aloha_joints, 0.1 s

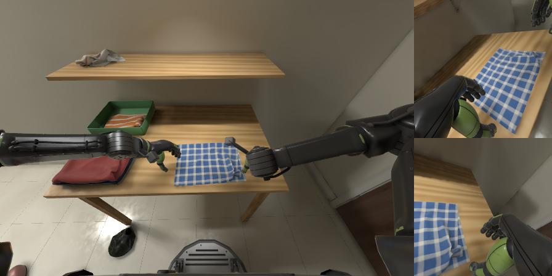R joints 100 40 -119 132 -135 90 -39, 416 -170 125, 13 11 -99, 78 -62 4, 60, tips 15 9 124, 21 84 125, 4 84 125, -13 85 122, -28 88 109. L joints 105 57 -125 123 58 -31 56, 428 146 124, -6 -17 -98, -86 50 -3, 60, tips 15 -9 124, 21 -85 125, 4 -85 125, -13 -85 121, -28 -87 109. Torso joints 393. Base. Head 0 46. Camera 101 0 603, 70 0 -72, 0 -100 0
[1.827, 0.999, -2.182, 2.142, 1.012, -0.546, 0.969, 0.63, 0.015, -0.009, 0.124, 0.021, -0.085, 0.125, 0.004, -0.085, 0.125, -0.013, -0.085, 0.121, -0.028, -0.087, 0.109, 1.737, 0.695, -2.079, 2.311, -2.348, 1.579, -0.686, 0.63, 0.015, 0.009, 0.124, 0.021, 0.084, 0.125, 0.004, 0.084, 0.125, -0.013, 0.085, 0.122, -0.028, 0.088, 0.109, 0.393, 0.000, 0.000, 0.000, -0.001, 0.800]

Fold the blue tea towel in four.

[1.826, 0.991, -2.185, 2.127, 1.024, -0.539, 0.961, 0.63, 0.015, -0.010, 0.124, 0.021, -0.085, 0.125, 0.004, -0.084, 0.125, -0.013, -0.085, 0.121, -0.028, -0.087, 0.109, 1.735, 0.694, -2.079, 2.298, -2.347, 1.570, -0.695, 0.63, 0.016, 0.009, 0.124, 0.021, 0.084, 0.126, 0.004, 0.085, 0.125, -0.013, 0.085, 0.122, -0.028, 0.088, 0.109, 0.393, 0.021, 0.001, -0.001, -0.001, 0.801]
